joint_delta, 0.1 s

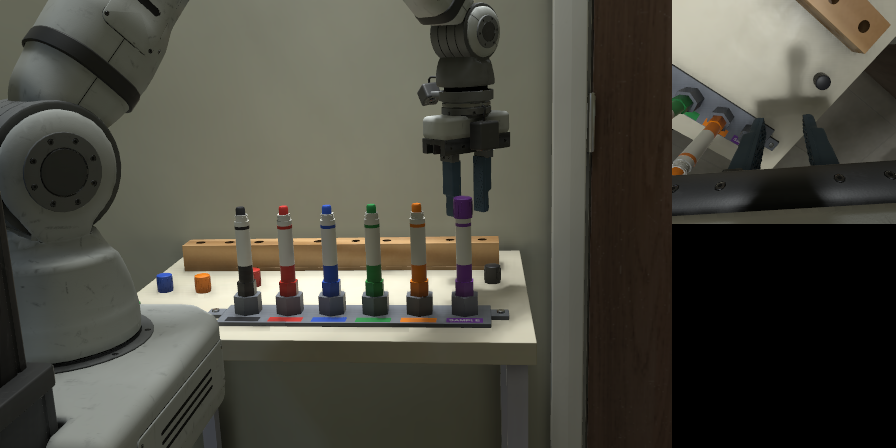R joints 40 35 97 0 49 -82, 486 -364 123, -1 0 -100, 66 -75 -1, 37. Torso joints 536. Base. Camera -590 -374 353, 96 17 -23, 16 -99 -5

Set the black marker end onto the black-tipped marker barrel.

R496575422504497306500 B500500500
